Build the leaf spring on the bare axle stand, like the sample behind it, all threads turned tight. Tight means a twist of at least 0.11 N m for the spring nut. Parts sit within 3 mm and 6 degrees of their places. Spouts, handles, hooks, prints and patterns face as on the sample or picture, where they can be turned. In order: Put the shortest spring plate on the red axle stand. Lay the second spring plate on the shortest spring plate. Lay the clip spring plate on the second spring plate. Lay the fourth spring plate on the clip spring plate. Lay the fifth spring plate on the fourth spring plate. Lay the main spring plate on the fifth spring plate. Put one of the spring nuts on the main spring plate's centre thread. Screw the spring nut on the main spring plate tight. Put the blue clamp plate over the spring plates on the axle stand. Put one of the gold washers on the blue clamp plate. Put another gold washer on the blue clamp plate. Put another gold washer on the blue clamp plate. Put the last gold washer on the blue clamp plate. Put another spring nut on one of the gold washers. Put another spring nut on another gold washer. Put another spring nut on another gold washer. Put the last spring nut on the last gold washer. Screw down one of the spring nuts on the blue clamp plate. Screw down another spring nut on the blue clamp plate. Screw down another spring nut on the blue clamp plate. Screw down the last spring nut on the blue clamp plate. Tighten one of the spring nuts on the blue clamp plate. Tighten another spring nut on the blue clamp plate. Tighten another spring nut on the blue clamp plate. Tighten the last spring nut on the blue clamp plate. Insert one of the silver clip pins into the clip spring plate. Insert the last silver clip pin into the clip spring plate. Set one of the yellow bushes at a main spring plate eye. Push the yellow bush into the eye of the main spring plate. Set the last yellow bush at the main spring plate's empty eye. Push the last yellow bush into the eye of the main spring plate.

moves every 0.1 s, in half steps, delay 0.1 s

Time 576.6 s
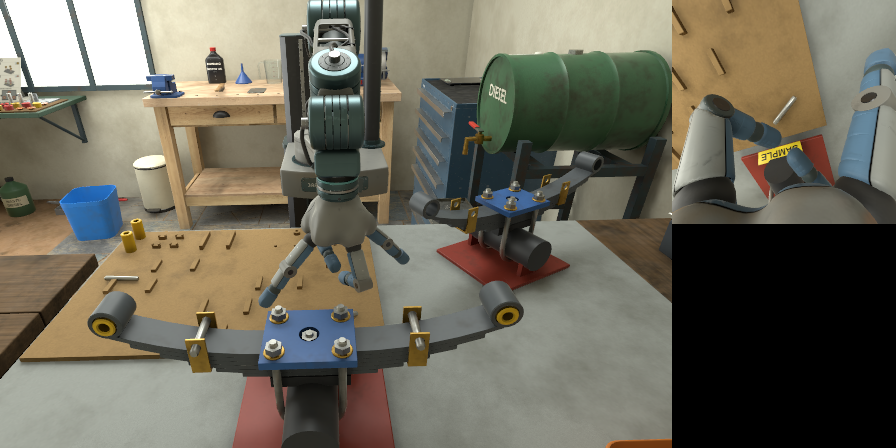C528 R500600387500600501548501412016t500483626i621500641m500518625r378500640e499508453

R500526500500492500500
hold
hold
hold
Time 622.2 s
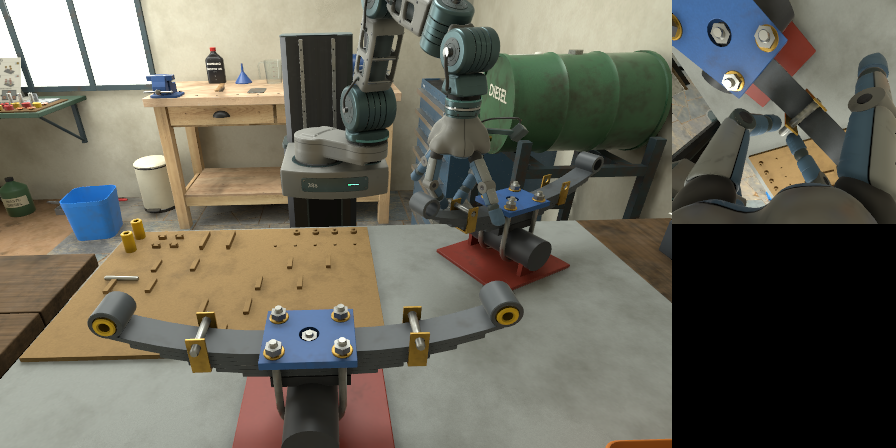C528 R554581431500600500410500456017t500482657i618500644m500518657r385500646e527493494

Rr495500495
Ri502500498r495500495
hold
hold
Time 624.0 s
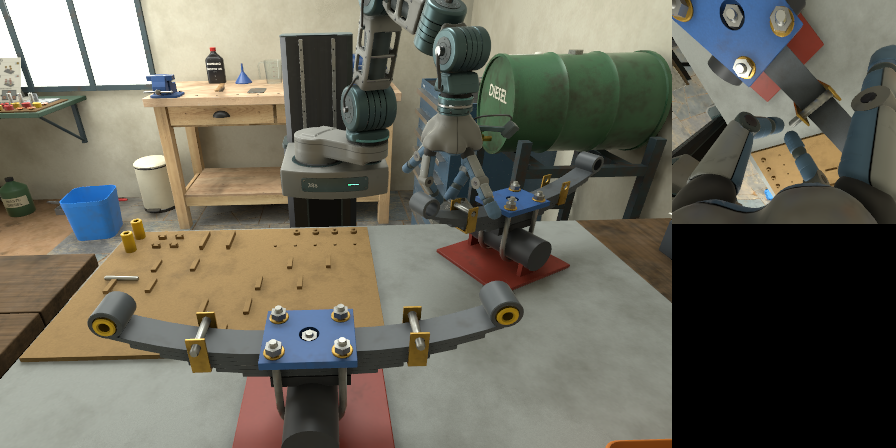C528 R551581435500600500411500454006t500488658i624500638m500513658r376500638e526491498

Rt500505500m500495500
Rt500503498m500495497
Rt500514492i498500502m500479487r503500502
Rt500519488i493500506m500472481r507500506
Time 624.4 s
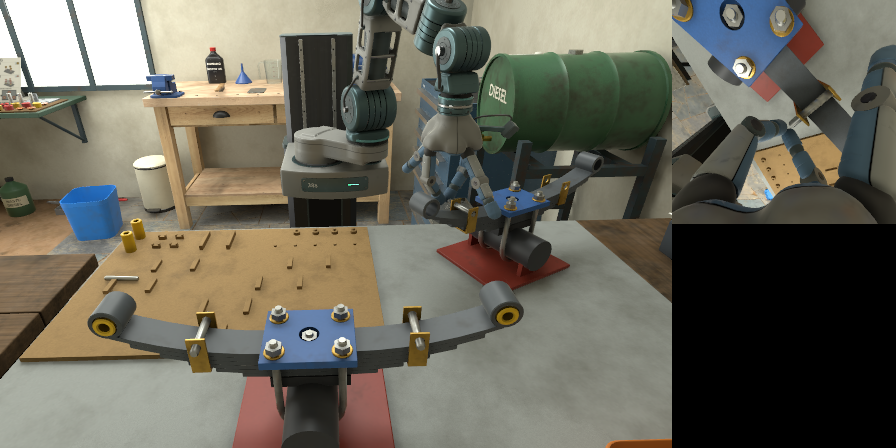C528 R551581435500600500411500454000t500493657i624500638m500508657r376500638e526491498

Rt500512493i493500506m500482489
Rt500505498i493500506m500492496r507500505
Rt500501499i493500505m500497498r507500505
R501500497t500501499i493500505m500497498r507500505
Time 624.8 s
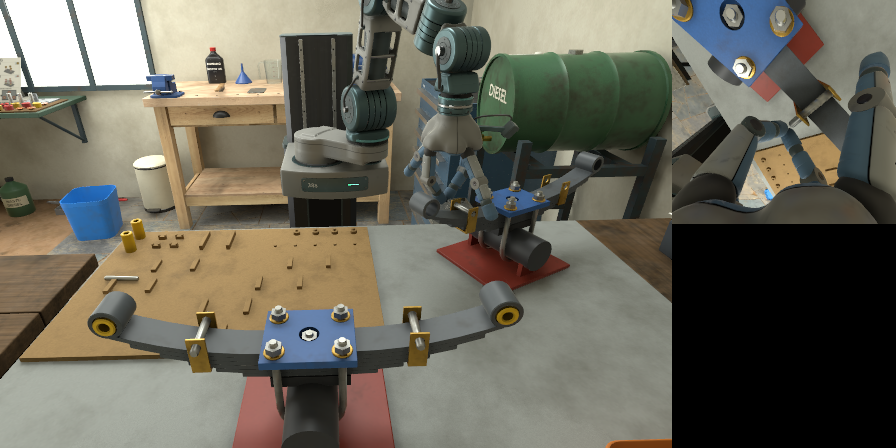C528 R551581435500600500411500454000t500494657i617500644m500508657r384500644e526491498

R503500493i496500503m500497498r506500504
R503500491i497500502
R505500490t500502499
R503500491i500500499r500500501
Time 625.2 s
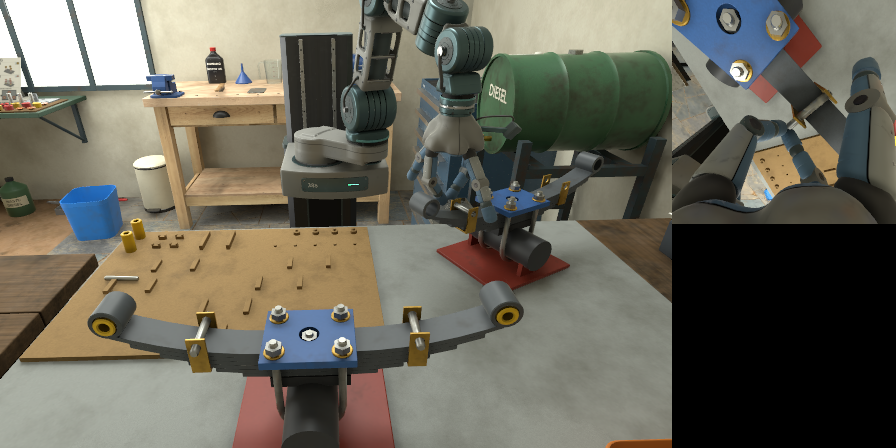C528 R552581434500600500411500454000t500493657i611500648m500508657r390500649e526492497

Ri500500499r499500500
hold
Rr498500498
Rm500497498r498500499
Rr500500499
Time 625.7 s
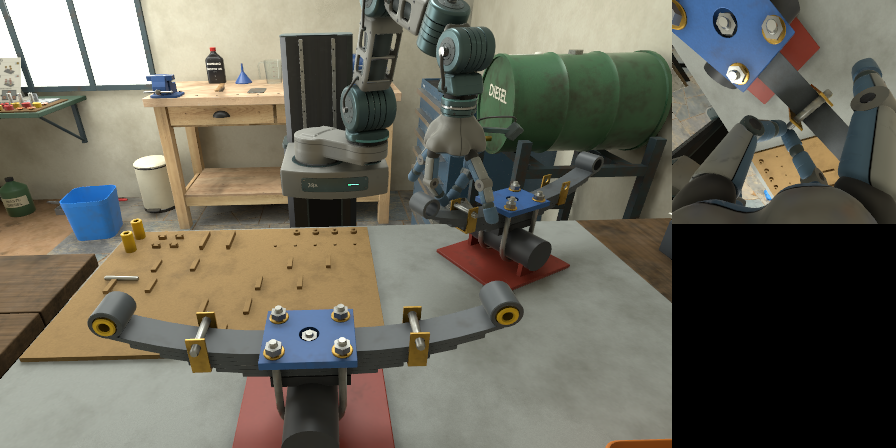C528 R552581433500600500411500454000t500493657i611500648m500508657r389500648e526492496

hold
Rt500501499r500500499
R502498499r499500500
R502498496r499500500
Rt500502499r501500501
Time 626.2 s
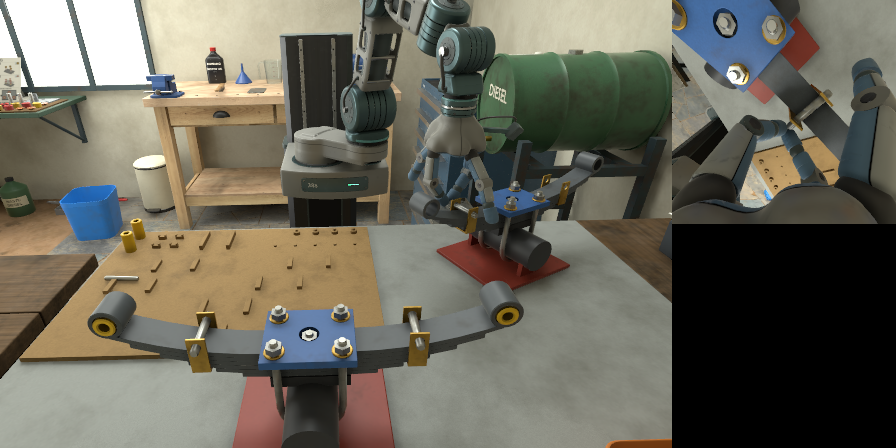C528 R553581433500600500411500454000t500492657i611500648m500509657r388500647e527492496

Rt500508496i502500500m500489494r500500499
Rt500520487i501500500m500471479r501500500
Rt500530477i497500503m500458461r504500502
Rt500530475i495500503m500457458r506500504
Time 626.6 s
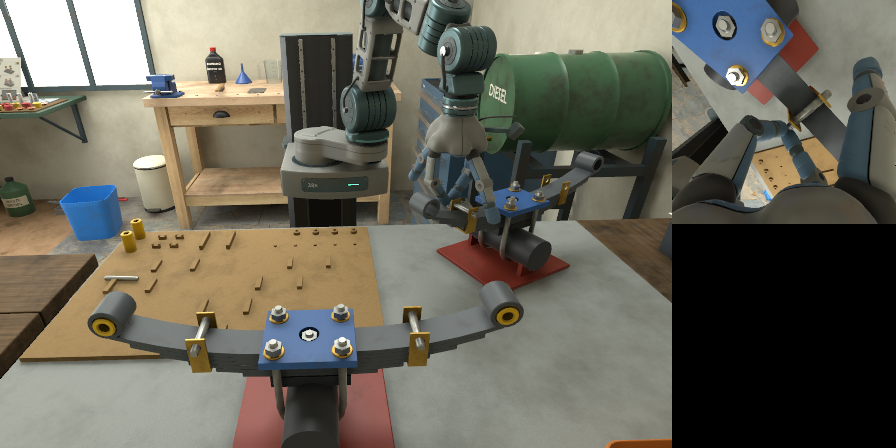C528 R553580432500600500411500454000t500494656i612500648m500507656r388500648e527492495

Rt500530476i494500504m500457459r506500504
R498498504t500526480i498500501m500461465r502500501
R495492510t500508492i506500495m500481484r493500495
R493480512t500487500i512500491m500509498r484500489
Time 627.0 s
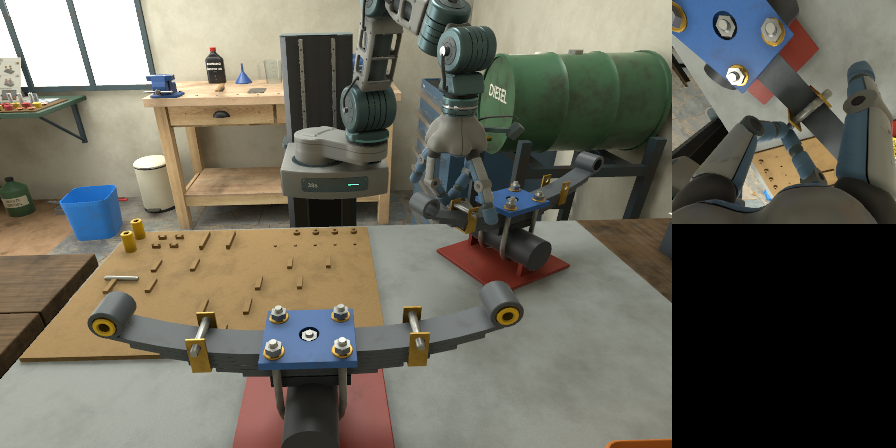C528 R553580433500600500411500454000t500495655i607500651m500507656r394500651e526492496

R495466508t500479502i514500490m500520502r484500488
R498468501i512500491r488500491
R500484500
hold
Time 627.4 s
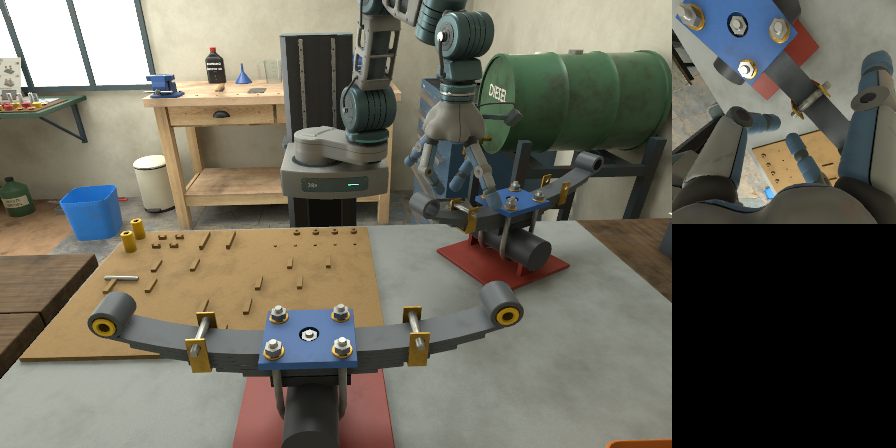C528 R552575434500600500411500454024t500477657i621500641m500520656r378500640e525491499

hold
hold
hold
R500492500t500505500m500495500
R497482502
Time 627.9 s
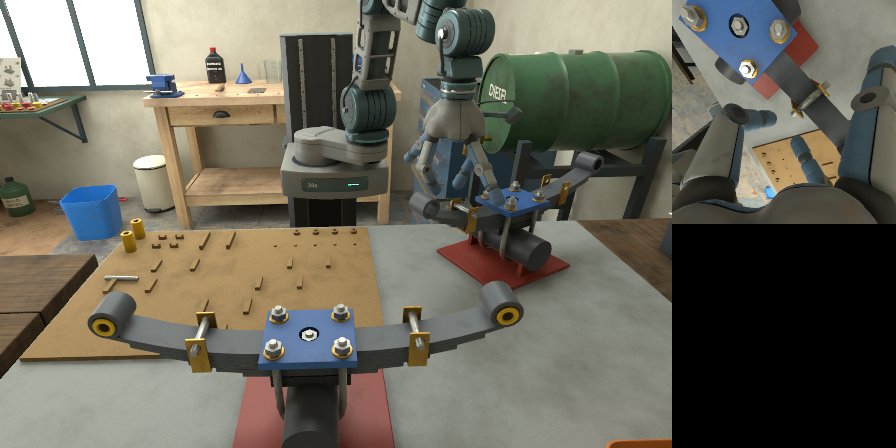C528 R552574434500600500411500454034t500474657i624500639m500526658r376500638e525491499

R480468510500496500500m500495500
R461460520500492500500t500502499m500495498
R435476535500486500500t500510495i498500502m500484492r502500502
R414500548500482500500t500503499i500500499m500494498r501500500
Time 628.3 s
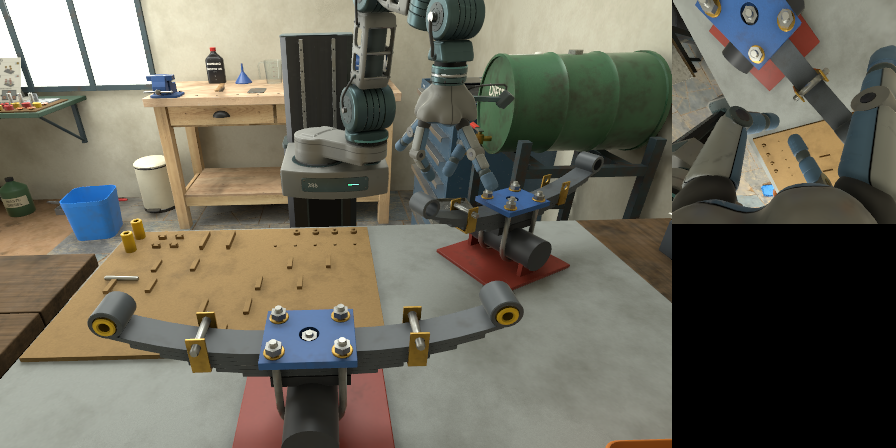C528 R546568437500600500413500450022t500479657i624500638m500520657r376500638e522490503

R405516552500482500500t500508497i498500502m500487494r503500502
R401524549501482502500t500511494i495500504m500483490r505500505
R398528537501480502500t500495502i501500499m500507503r499500499e482504542
R395528525501480502500t500493505m500513507r497500497e487504528
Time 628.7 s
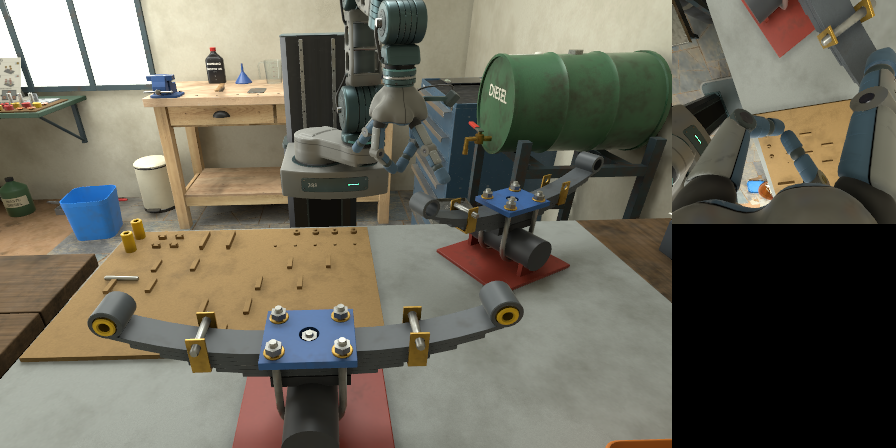C528 R526571448501600500421500439000t500489652i621500641m500505650r380500641e515489516

R393528514501480502500t500492505e487504509
R391528504501480502500
R392526491501480502500
R394526483501480502500m500501500
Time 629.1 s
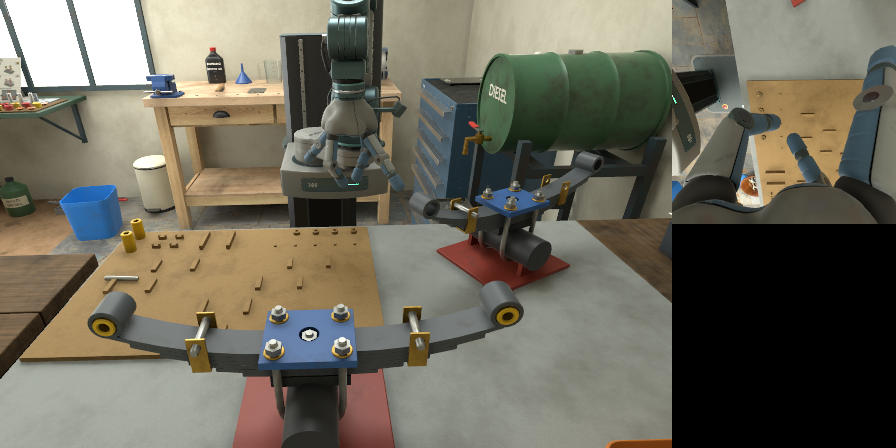C528 R503577450501600500431500427019t500481657i624500639m500519657r376500638e512490519

R394526476501480502500
R393526471501480502500
R395526470499482503500
R395524470498482501500
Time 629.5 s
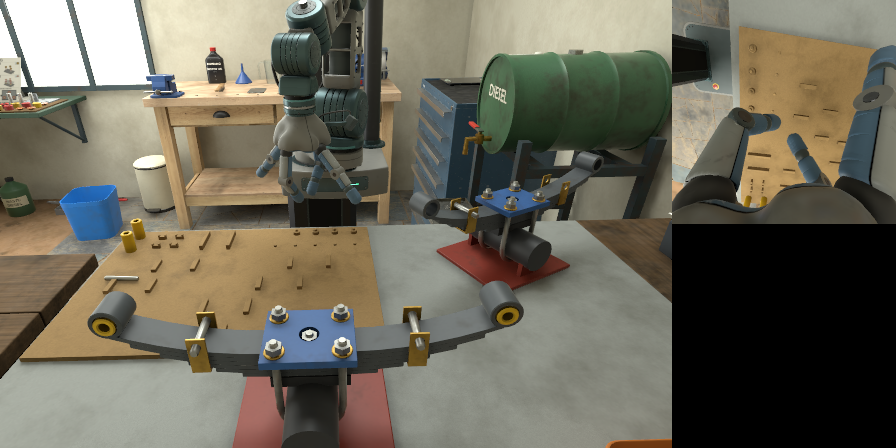C528 R480583445501600501443501418020t500481657i624500638m500520657r376500638e504489509

R397524469498480501500
R396524467498480501500
R396526467501482502500
R395524470501482502500
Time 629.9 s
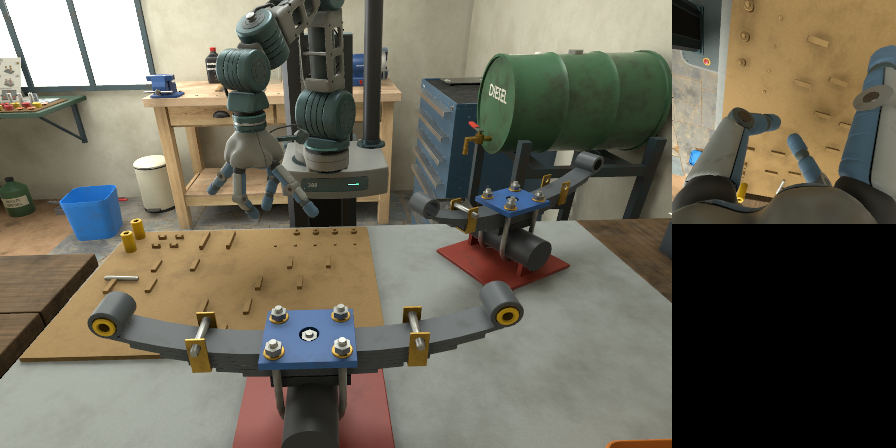C528 R457588439501600500456501410020t500481657i624500638m500520657r376500638e491489495

R395524470498482501500
R397524469498482501500
R397526469498482501500
R396526467498482501500
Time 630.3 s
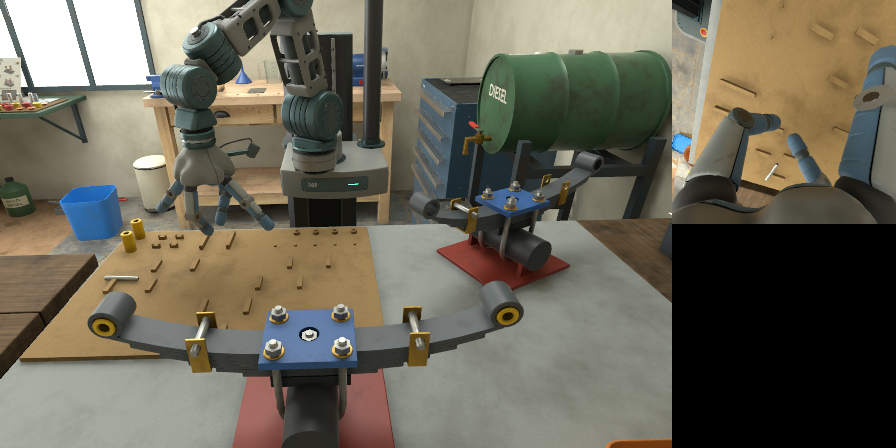C528 R435594432500600501468501405020t500481657i624500638m500520657r376500638e474491483

R397524469498480501500
R397524469498480501500
R397524469498482501500
R402524470498484501500
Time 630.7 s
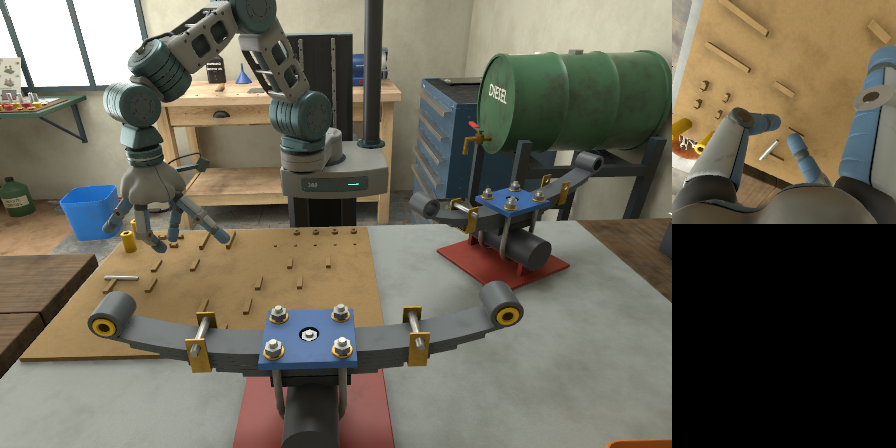C528 R412599426501600501483501402020t500481657i624500638m500520657r376500638e456498473

R414520474498486501500
R432516480498488501500
R455510486498492501500
R476506492498496501500
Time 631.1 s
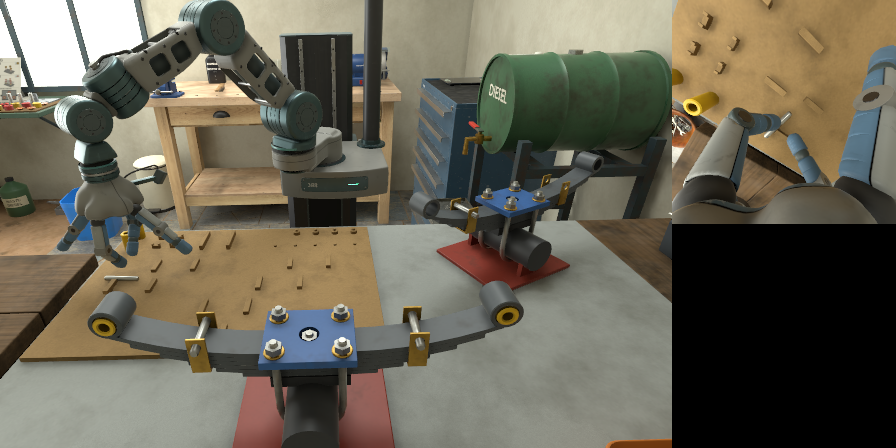C528 R395603421501600501493501400020t500481657i624500638m500520657r376500638e441506468

R491502497499498503500
hold
hold
hold
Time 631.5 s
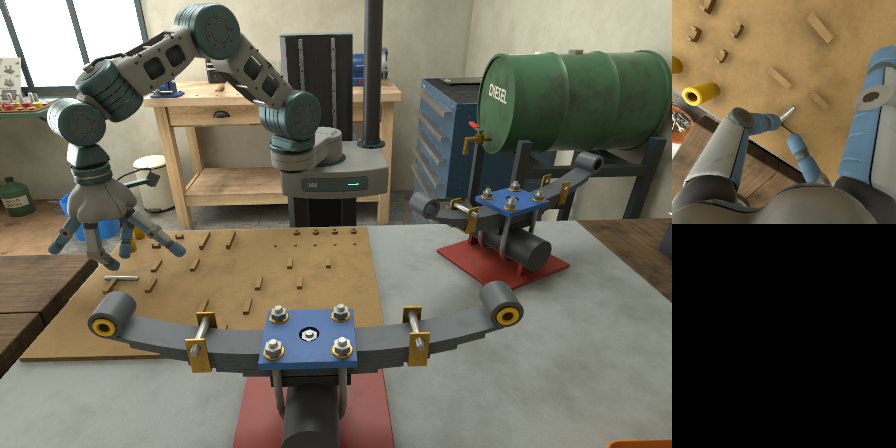C528 R393604420500600500494500400020t500481657i624500638m500520657r376500638e439508467

hold
R498514501
R497530499
R497538499
R498536501
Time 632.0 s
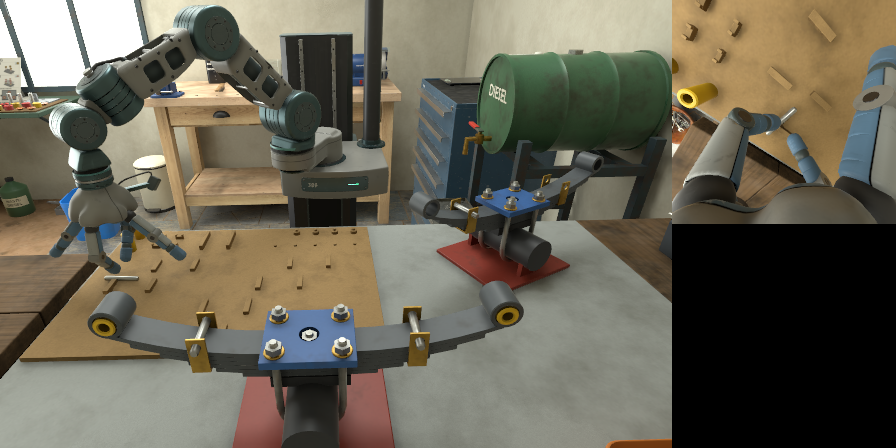C528 R393607420500600501494501400020t500481657i624500638m500520657r376500638e438509466

R501528502
R500522500
hold
hold
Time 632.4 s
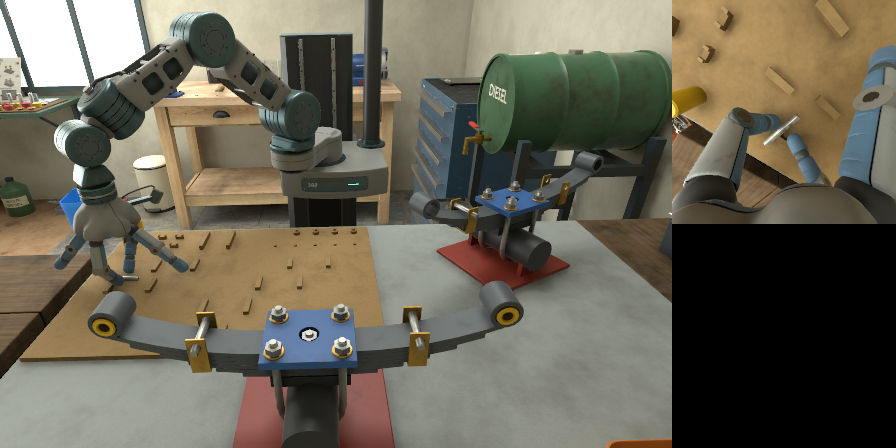C528 R393614420500600501494501400020t500481657i624500638m500520657r376500638e436512464

R500500500
hold
Rt500505500m500495500
hold
Rt500505500
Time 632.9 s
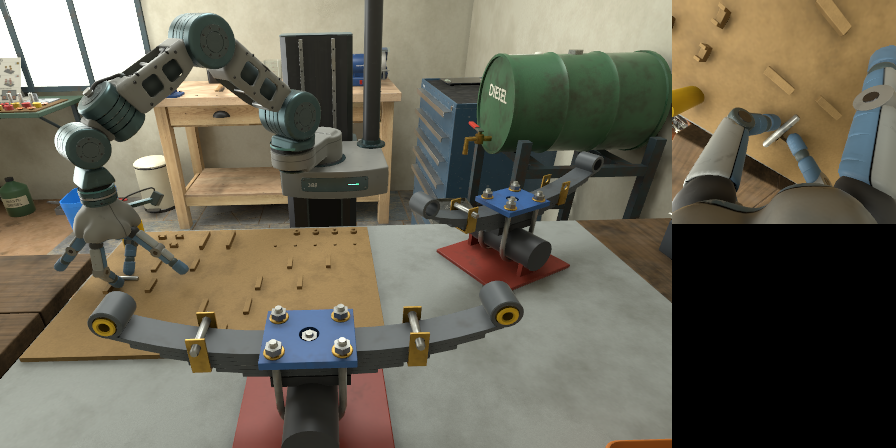C528 R393614420500600500494500400018t500481657i624500638m500519657r376500638e436512464

Rt500505500m500495500
Rt500505500m500495500
Rt500505500m500495500
Rt500500499m500495500
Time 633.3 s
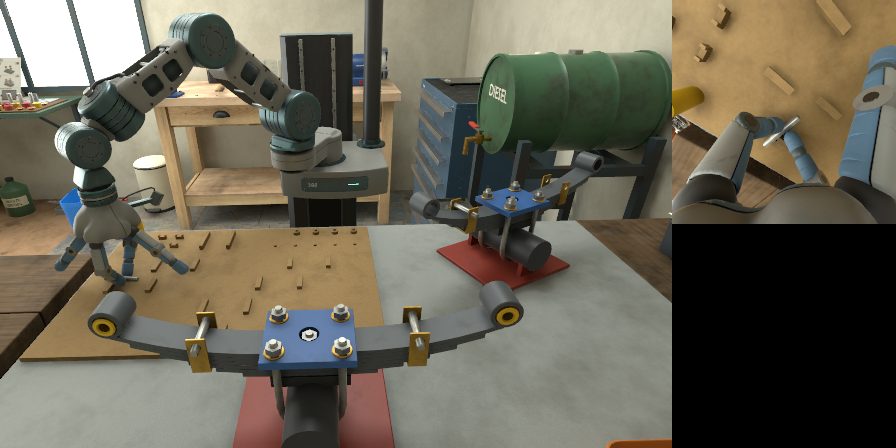C528 R393614420500600500494500400006t500488658i624500638m500513657r376500638e436512464

Rt500502498m500497498
Rt500504497i496500504m500494496r503500503
Rt500505498i493500506r506500505
Rr507500506
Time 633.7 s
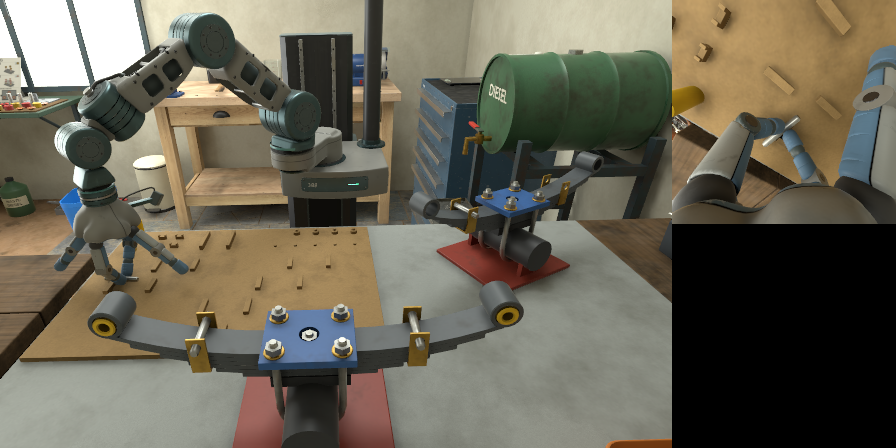C528 R393614420500600500494500400003t500489657i623500639m500511657r376500638e436512464

Ri494500505r506500505
Ri494500504r507500505
R499500503i495500504r506500505
R499500510
